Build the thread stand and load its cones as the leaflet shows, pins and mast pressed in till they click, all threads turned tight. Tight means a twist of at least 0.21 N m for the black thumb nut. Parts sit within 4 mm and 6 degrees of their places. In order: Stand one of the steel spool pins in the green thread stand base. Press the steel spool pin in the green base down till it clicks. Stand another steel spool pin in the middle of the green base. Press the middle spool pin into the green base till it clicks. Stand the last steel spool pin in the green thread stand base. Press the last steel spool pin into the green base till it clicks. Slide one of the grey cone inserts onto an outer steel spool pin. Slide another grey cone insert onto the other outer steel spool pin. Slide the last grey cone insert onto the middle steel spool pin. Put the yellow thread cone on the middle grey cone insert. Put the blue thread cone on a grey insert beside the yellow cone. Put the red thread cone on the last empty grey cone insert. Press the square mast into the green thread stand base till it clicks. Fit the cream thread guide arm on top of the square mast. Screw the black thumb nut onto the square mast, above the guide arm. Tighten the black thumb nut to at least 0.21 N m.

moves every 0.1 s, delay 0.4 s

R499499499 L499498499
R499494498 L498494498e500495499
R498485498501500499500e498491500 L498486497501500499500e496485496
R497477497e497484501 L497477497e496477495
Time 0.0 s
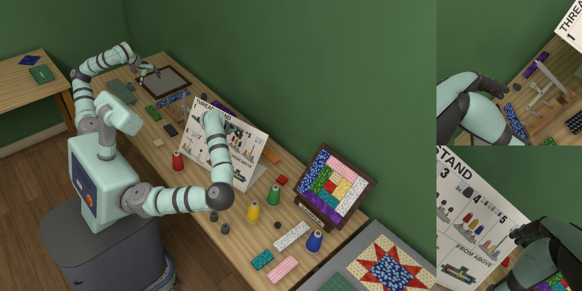C547 R512752489500600500578500563081t513490603i518589604m503590605e502725401 L420742579500600500422500437081t513510603i518411604m503410605e339736577

R498475497e496480501 L497475498e497474495
R499480499e497480502 L499479499e499476496
R501489501499500501500e498484503 L502488501e500480498
R503497502 L504497502499500501500e500489499
R502502501 L502502501e503497500
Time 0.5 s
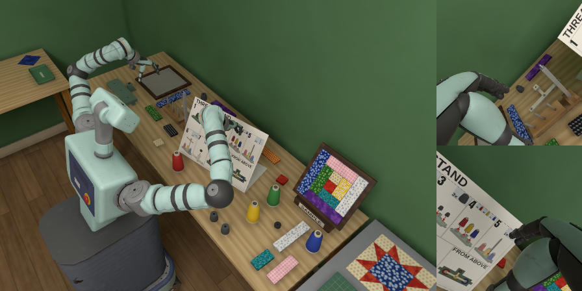C547 R511743488501600501578499563081t513490603i518589604m503590605e500718400 L419733578501600501422501437081t513510603i518411604m503410605e336727575

Le502503501
hold
hold
B500501500
B498507500
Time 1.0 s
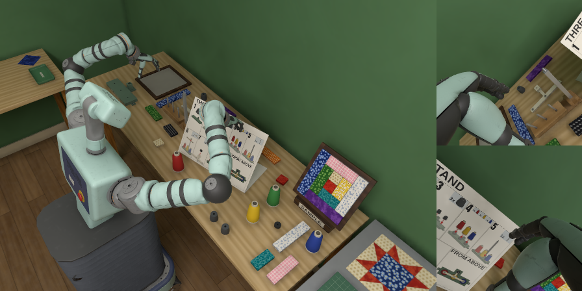C547 R512742489500600500578500563081t513490603i518589604m503590605e499715401 L420732579500600500422500437081t513510603i518411604m503410605e336722574

B495519500
B491532500
B488544500
B486552500
B485557500
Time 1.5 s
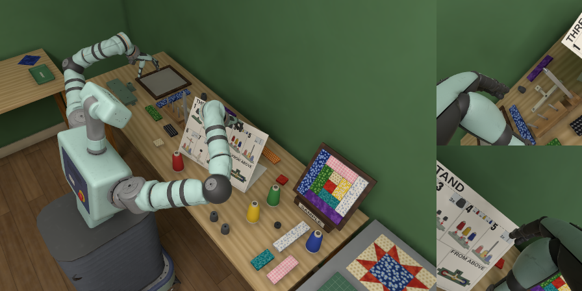C547 R510742490499600501578500563081t513490603i518589604m503590605e496715403 L418731580499600500422500437081t513510603i518411604m503410605e333722576

B484558500
B485555500
B487548500
B490539500
B493528500
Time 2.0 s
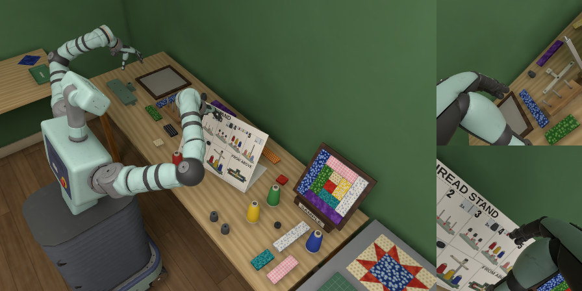C547 R485741509500600500578500563081t513490603i518589604m503590605e473715420 L393731599500600500422500437081t513510603i518411604m503410605e309722593

B496515500
hold
hold
hold
hold
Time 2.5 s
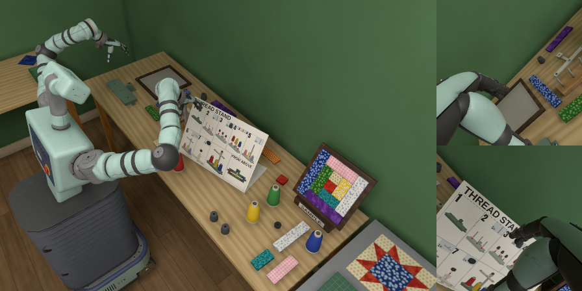C547 R469741521500600500578500563081t513490603i518589604m503590605e457715431 L377732611500600499422500437081t513510603i518411604m503410605e294722605

hold
hold
hold
hold
hold
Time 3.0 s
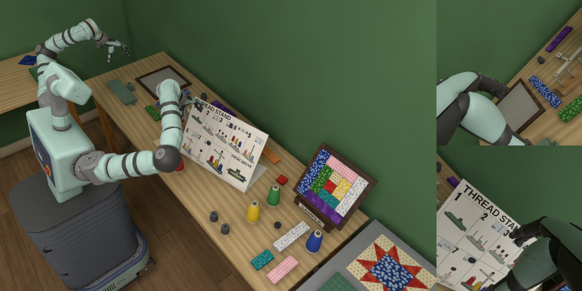C547 R470741520500600500578500563081t513490603i518589604m503590605e457715432 L378731610500600500422500437081t513510603i518411604m503410605e293722605

hold
hold
Li501500500
Lm501500500
Li502500500m502500500
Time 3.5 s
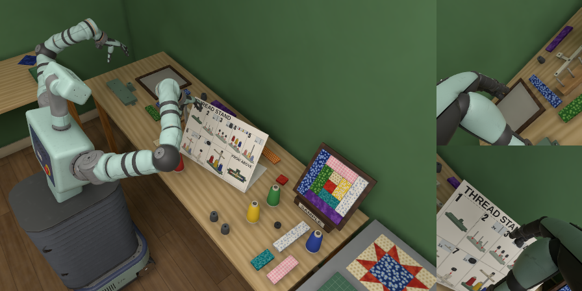C547 R470741520500600500578500563081t513490603i518589604m503590605e457715432 L378731610500600500422500437081t513510603i518411604m503410605e294722605

hold
hold
hold
hold
L501500499i500501500
L508509501t500494501i500509501m500506500
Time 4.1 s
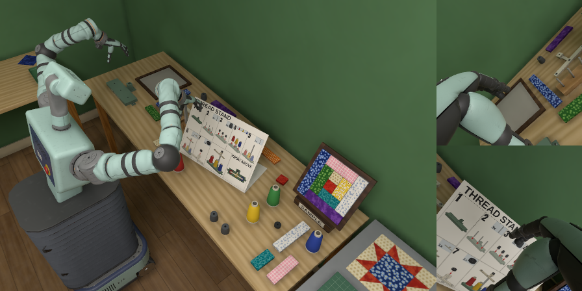C547 R470741520500600500578500563081t513490603i518589604m503590605e457715432 L378731610500600500422500437081t513510603i520411604m505410605e294722605

L516520503t500489501i500514501m500512500
L526531505t500488501i500514501m500512500
L532538506t500488500i500512500m500512500
L534540507t500489500i500511500m500512500
L534541507t500488500i500510500m500512500
L534541506t500490500i500505500m500510500
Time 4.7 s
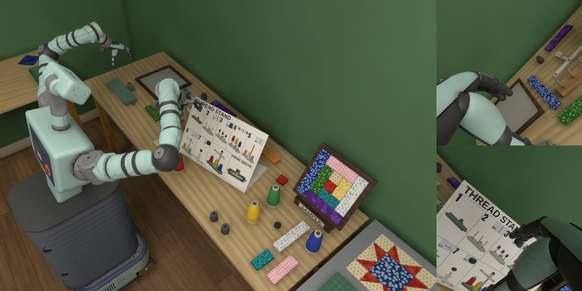C547 R469741520500600500578500563081t513490603i518589604m503590605e457715432 L385740611500600500422500437066t513501605i520424606m505421605e298725607

L534541506501501499500t500496500i500503500m500505500
L535541506t500497500m500503500
L535541507i500503500
L534541507t500493499i500505499m500504499
L534541507t500498500i500501500m500501500
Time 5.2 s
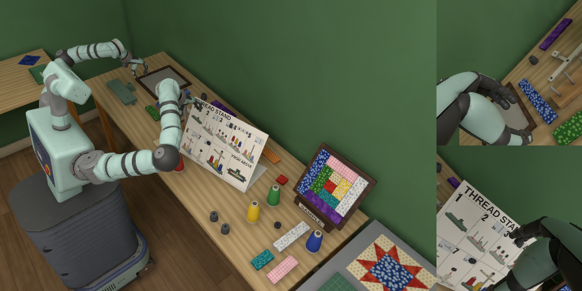C547 R470741520500600500578500563081t513490603i518589604m503590605e457715432 L404763616500600500422499438037t513486605i520436606m505436605e313737612

L532538506i500499500
L529535505t500502500
L522526504m500499500
L515517503i500499500
L507508501
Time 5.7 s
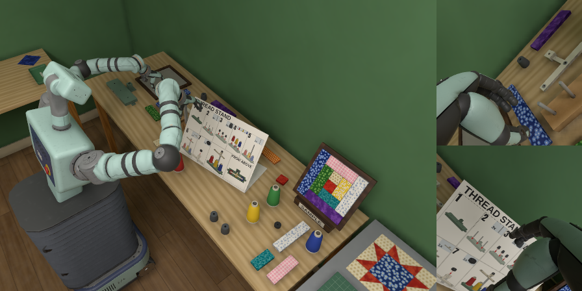C547 R470741520500600500578500563081t513490603i518589604m503590605e457715432 L421784619500600500422499438030t513482604i520440605m505439605e327749612

hold
hold
hold
L499498500500501500500
hold
